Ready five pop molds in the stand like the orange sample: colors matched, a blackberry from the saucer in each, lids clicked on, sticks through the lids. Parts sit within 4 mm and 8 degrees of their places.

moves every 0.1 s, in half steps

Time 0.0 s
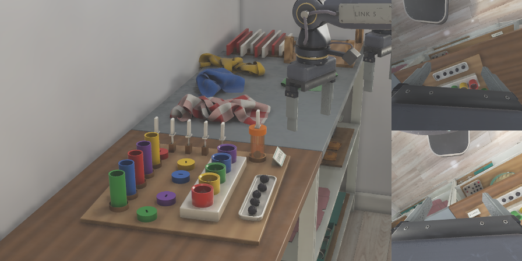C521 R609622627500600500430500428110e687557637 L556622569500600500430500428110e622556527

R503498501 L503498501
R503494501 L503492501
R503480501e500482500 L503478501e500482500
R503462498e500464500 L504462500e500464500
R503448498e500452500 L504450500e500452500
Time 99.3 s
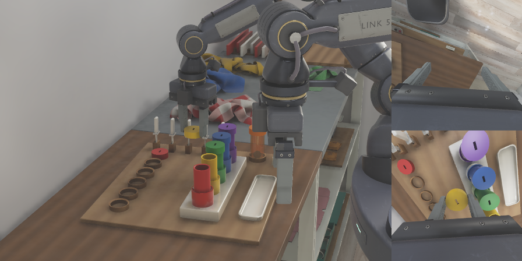C521 R496650625499600500582501443046e566559637 L529608471500600500492500400110e606542481

R530464403499510498500
R532474399499510498500
R532490402500512500500
R528506408498512501500
R520522434498508501500
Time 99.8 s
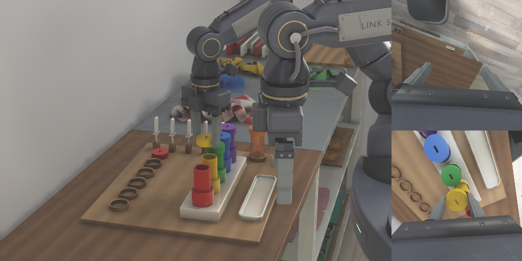C521 R503646603500600501577501436046e569553628 L529608471500600500492500400110e606542481

R512528464
R506520490500502500500
hold
hold
R503498501
hold
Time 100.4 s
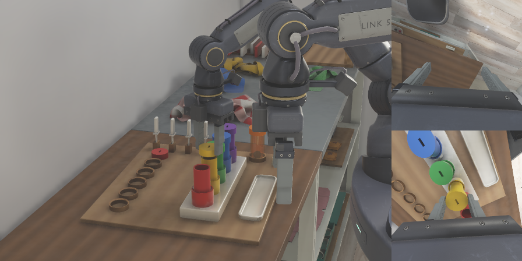C521 R504650598500600500575500434046e567554626 L529608471500600500492500400110e606542481

R503504501
R501510502
R501516502
R503518501
R503518501
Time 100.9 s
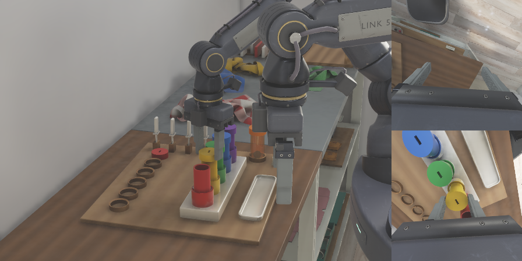C521 R504653598500600500575500434046e566555625 L529608471500600500492500400110e606542481

R503514501500500500519
R501508502
hold
hold
R503500501
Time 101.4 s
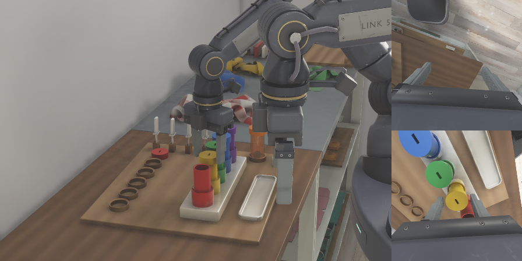C521 R504655598500600500575500434064e565555625 L529608471500600500492500400110e606542481

hold
hold
hold
R501480502
R500458504500498500500
R490438524500494500500
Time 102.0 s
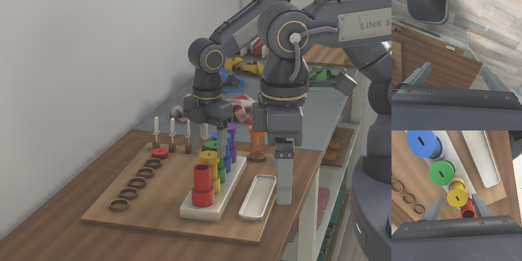C521 R504650599500600500576500435065e567554626 L529608471500600500492500400110e606542481

R481436548500490500500
R467456576500488500500
R457484595500488500500
R452512605500488500500
R452526603500486500500
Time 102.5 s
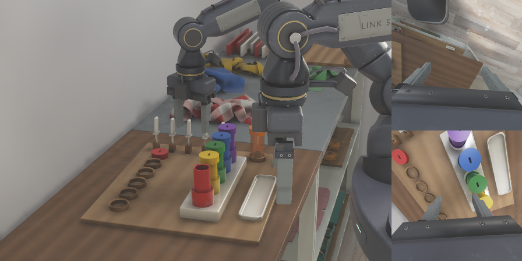C521 R494644617500600500582500442065e566557633 L529608471500600500492500400110e606542481

R454538602500486500500
R456544601500486500500
R457548595501488502500
R457550595501488502500
R458554593501488502500
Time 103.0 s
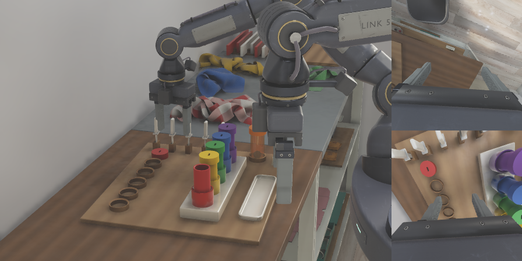C521 R482655642500600500588500453065e556570641 L529608471500600500492500400110e606542481

R457558591500486500500
R458564588500486500500
R463564581501488502500
R474552560501490502500
R485538538
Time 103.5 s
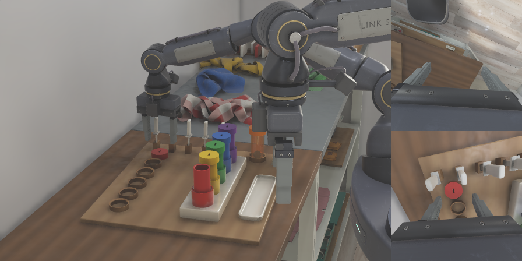C521 R472671663501600500593499463065e546591647 L529608471500600500492500400110e607542481

R493520516501496502500
R498508505
hold
hold
R502510499500498500500
R502524499500496500500
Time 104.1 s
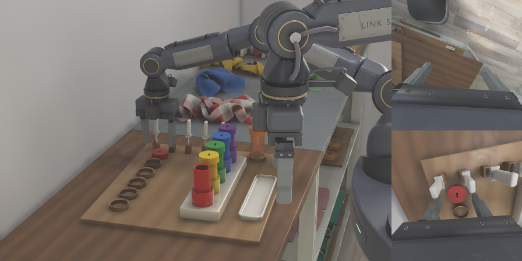C521 R471674665500600500594500465065e545595648 L529608471500600500492500400110e607542481

R503536498500496500500
R502536499500498500476
R503528501
R503516501
R503504501
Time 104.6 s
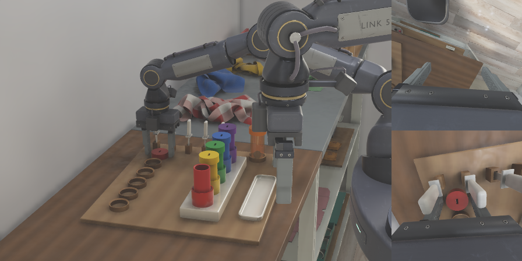C521 R471682665500600500594500467053e543599648 L529608471500600500492500400110e607542481

hold
hold
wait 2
R502480499
R504460495
R510434476501498502500
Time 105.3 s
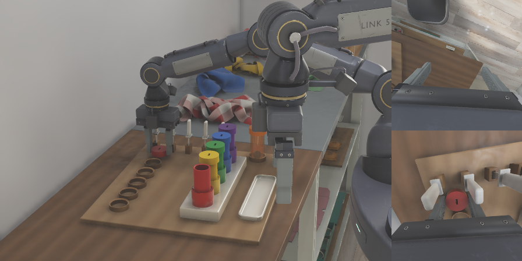C521 R471679665500600500594500467047e544597648 L529608471500600500492500400110e607542481

R517420453
R525420431500498500500
R531432416
R534442405499498498500
R534450402
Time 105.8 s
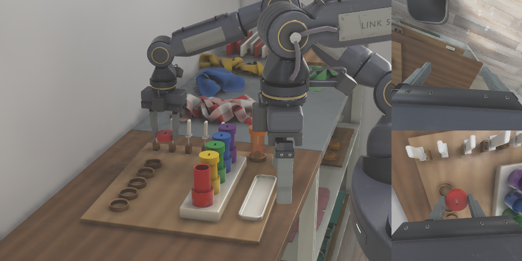C521 R477661648500600501595500468047e551577643 L529608471500600500492500400110e606542481

R536456401498498501500
R537460399498498501500
R539464398499496498500
R537466394
R535470395
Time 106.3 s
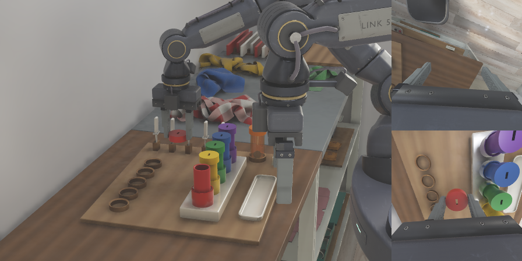C521 R485652624500600500595500470047e558564634 L529608471500600500492500400110e606542481

R537474394500498500500
R539478395
R539484395
R538492396499498498500
R535502400
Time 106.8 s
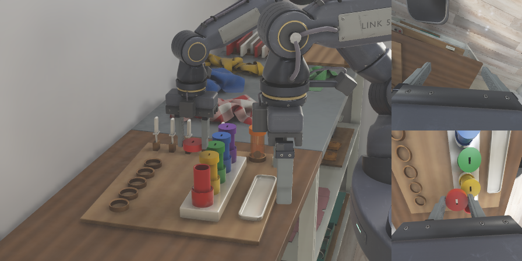C521 R496647595500600501596500471047e562558624 L529608471500600500492500400110e606542481

R527514425498498501500
R517522456
R509516483e490508499
hold
R502500503
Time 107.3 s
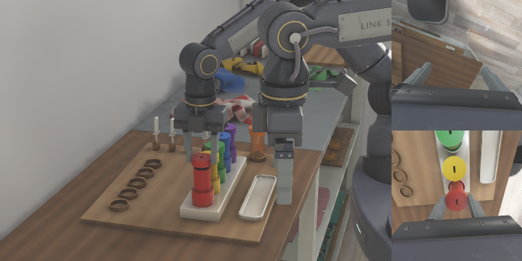C521 R499650584500600500596500472047e560558621 L529608471500600500492500400110e606542481

hold
hold
R501502502
R501508502
R504516502
R504520502
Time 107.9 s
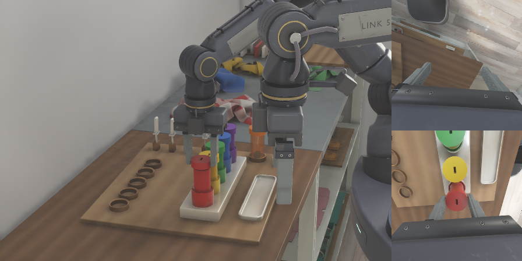C521 R499652584500600500596500472047e560559621 L529608471500600500492500400110e606542481

R503518501
R501516502500500500519
hold
hold
R503500501
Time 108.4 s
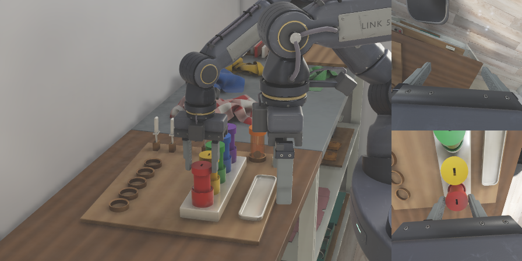C521 R499655584500600500596500472050e558560620 L529608471500600500492500400110e606542481

hold
hold
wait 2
R501486502
R501476502
R503472501
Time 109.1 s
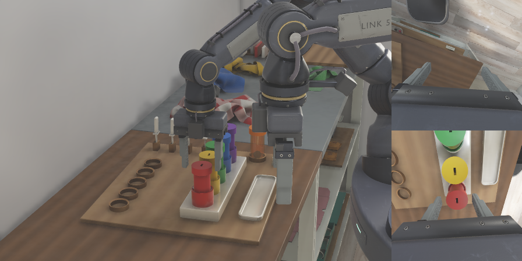C521 R499653584500600500596500472066e559559621 L529608471500600500492500400110e606542481

R504478500
R502486499
hold
hold
R504500502500500500460
R504498502500500500460
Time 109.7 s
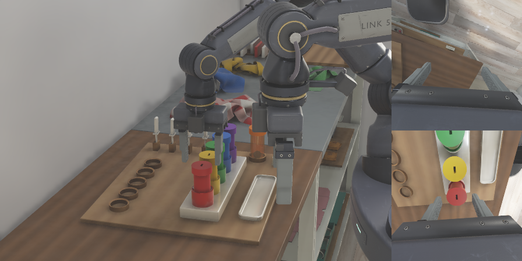C521 R499651584500600500596500472066e560558621 L529608471500600500492500400110e606542481

R501498502500500500460
R501498502
R503500501500500500463
hold
hold
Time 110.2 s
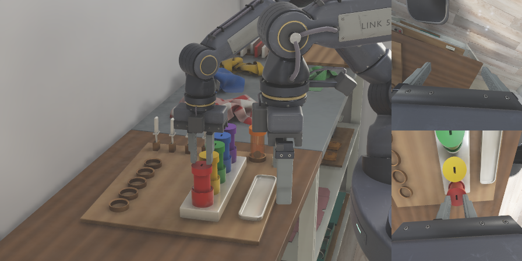C521 R499651584500600500596500472026e560558621 L529608471500600500492500400110e606542481

hold
hold
hold
R501500502
R503508501
R503520501
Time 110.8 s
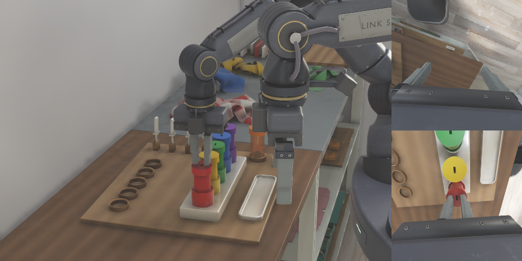C521 R500652584500600500596500472016e560559621 L529608471500600500492500400110e606542481

R503528501
R501532502
R501532502
hold
hold
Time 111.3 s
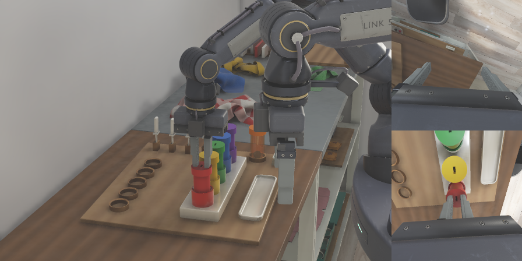C521 R499653584500600500596500472016e559559620 L529608471500600500492500400110e606542481

R504532502
hold
R504528502
R504510502
R504488507
R512478530
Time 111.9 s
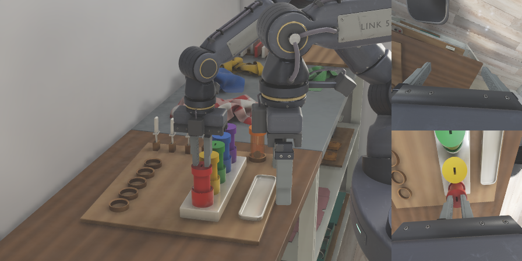C521 R499652584501600500596500472016e560559620 L529608471500600500492500400110e606543481

R521476553
R528488569
R525504569
R516516544
R507524517
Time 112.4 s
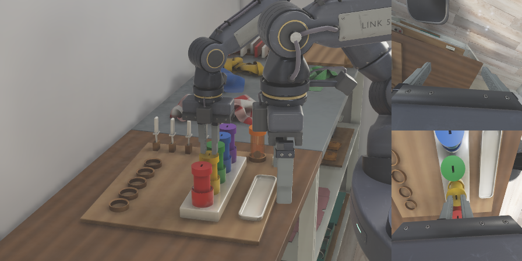C521 R504652598500600500596500472016e566556628 L529608471500600500492500400110e606542481

R501530502
R501532502
R504534502
hold
hold
hold
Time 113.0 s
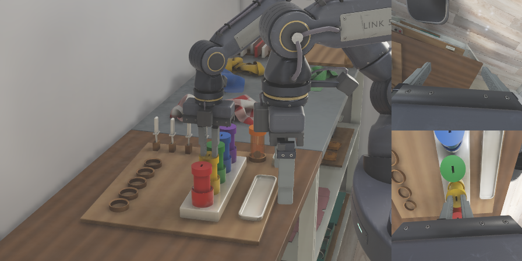C521 R504653598500600500596500472016e565556628 L529608471500600500492500400110e606542481

R504510502
R504488507
R510478529
R517474555
R524490571
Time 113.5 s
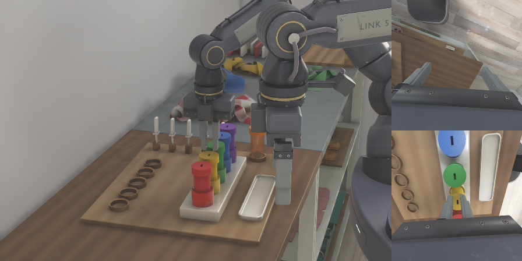C521 R505650603500600500596500472016e569554631 L529608471500600500492500400110e606543481

R523504570
R515518547
R505524518
R501530502
R502532499
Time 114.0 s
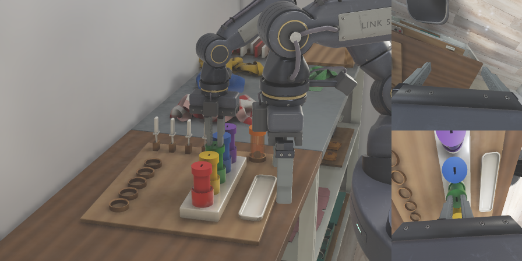C521 R508653613500600500596500472016e571554635 L529608471500600500492500400110e606542481

R502532499
hold
hold
R503534501
R503530501
R503510501
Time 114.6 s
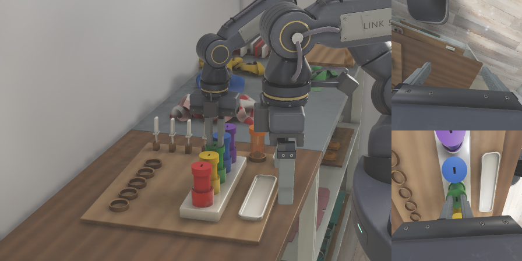C521 R508653613500600500596500472016e571554635 L529608471500600500492500400110e606542481

R503488505
R510478526
R520474551
R527490568
R524504567
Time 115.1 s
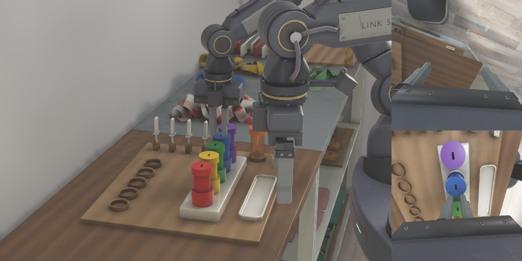C521 R511650623500600500596500472016e577552639 L529608471500600500492500400110e606543481

R516518544
R507526517
R503532501
R502532499
R503534501
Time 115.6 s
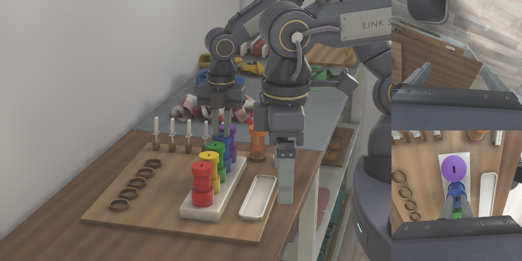C521 R512653627499600500596501472016e577553641 L529608470500600500492500400110e606542481

hold
hold
hold
R503510501
R506488506
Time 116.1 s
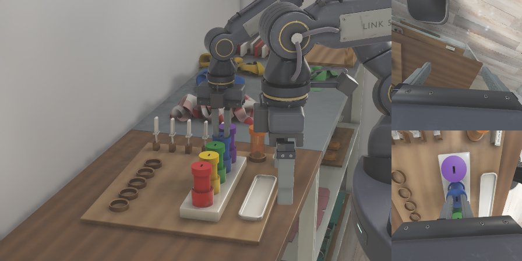C521 R512653627500600500596500472016e577553641 L529608471500600500492500400110e606542481

R511478528
R519476554
R524488571
R523504570
R515516542
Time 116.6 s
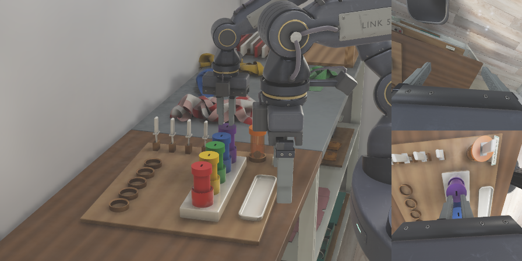C521 R516650640500600500596500472016e583551644 L529608471500600500492500400110e606542481

R507526517
R503530501
R502532499
R503532501
R503534501
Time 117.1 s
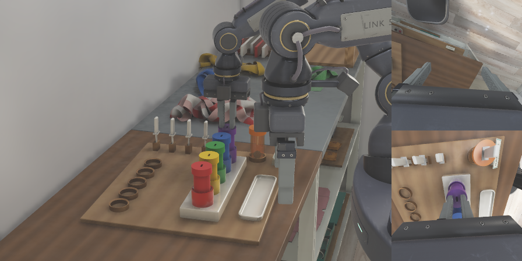C521 R517653642500600500596501472016e582552645 L529608470500600500492500400110e606542481

hold
hold
R503514501
R504494502500500500512
R502472508
R503452521
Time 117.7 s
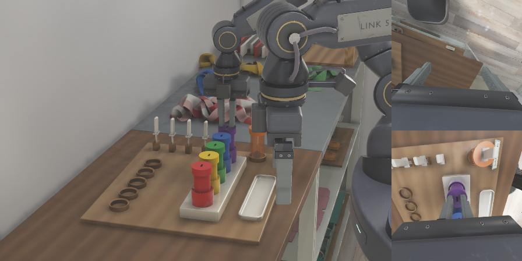C521 R516651643500600500596500472016e584552645 L529608471500600500492500400110e606543481

R501460555
R498480591
R498514607
R499538599
R501548566500502500500
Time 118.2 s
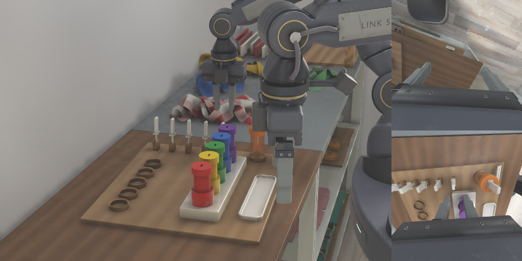C521 R516648660500600500596500472028e584554650 L529608471500600500492500400110e606542481

R501544534
R500526509
hold
hold
hold
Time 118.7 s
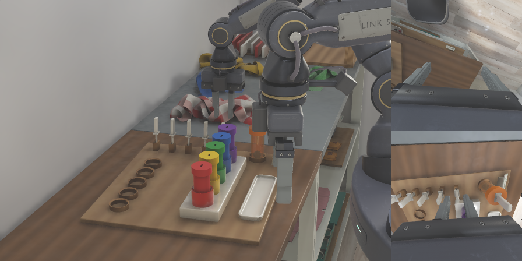C521 R515655667500600500596500472028e581557652 L529608471500600500492500400110e606542481

R499516489
R495534482
R495548482
R497548490500500500478
R501538497
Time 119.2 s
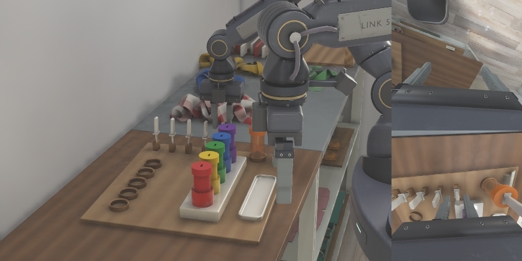C521 R514664664500600500596500472028e577560652 L529608471500600500492500400110e606542481

R503522501
hold
hold
hold
hold
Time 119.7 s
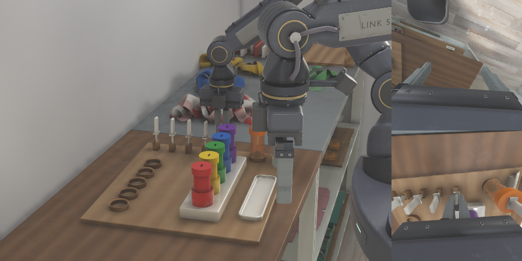C521 R514667664500600500596500472008e576561653 L529608471500600500492500400110e606542481

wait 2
R502482499
R502460499
R502428496
R502404492
R502390483
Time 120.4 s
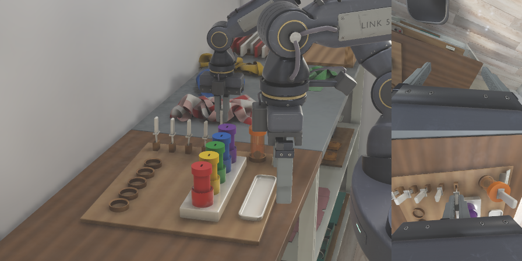C521 R514654664500600500596500472008e581556651 L529608471500600500492500400110e606542481

R505390472502500499500
R507396455
R508404440502500499500
R509422426502500499500
R510446421
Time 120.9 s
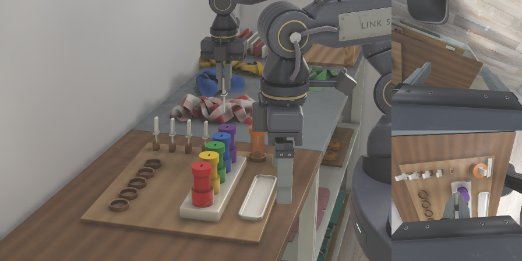C521 R516629652500600502596500472008e590549644 L529608471500600500492500400110e606542481

R508476433
R506502458
R504510482
hold
R503500501500498500500
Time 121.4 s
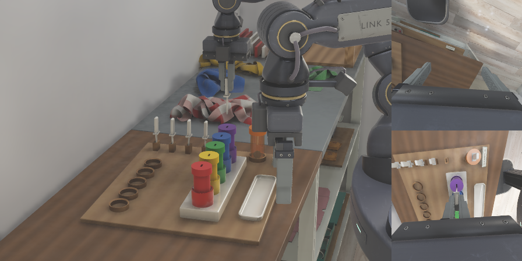C521 R517628642501600502596500472008e592547642 L529608471500600500492500400110e606542481

hold
hold
R502512499
R502528499498502501500
R503538501
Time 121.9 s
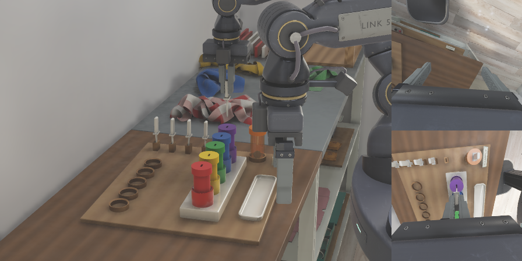C521 R517629642501600502596500472008e591548642 L529608471500600500492500400110e606542481

R503538501498500501500
R503530501
R503522501
R503510501
hold
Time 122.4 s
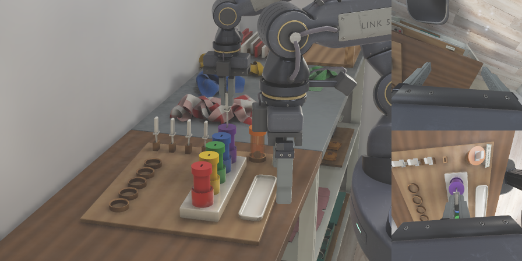C521 R517637642500600501596500472008e589549643 L529608471500600500492500400110e606542481

hold
R500514500
R500530500
R503544501
R504546500
